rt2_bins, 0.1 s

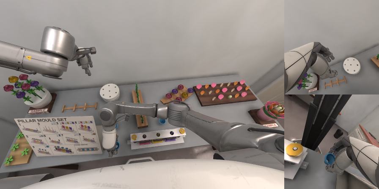R 274 129 81, 0 0 -100, -99 17 0, 39, tips 14 22 134, 26 77 135, 7 77 135, -11 45 61. L 584 211 382, 0 0 -100, -98 -17 0, 40, tips 14 -23 134, 25 -79 136, 6 -79 135, -11 -43 71. Base. Head -6 55. Camera 127 -5 785, 56 -6 -82, -11 -99 0

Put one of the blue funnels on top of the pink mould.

0 129 121 139 128 128 149 196 128 128 128 128 128 128 128 128 128 128 128 128 128 128 128 128 128 128 157 128 128 128 128 128 128 128 128 128 128 128 128 128 128 128 128 128
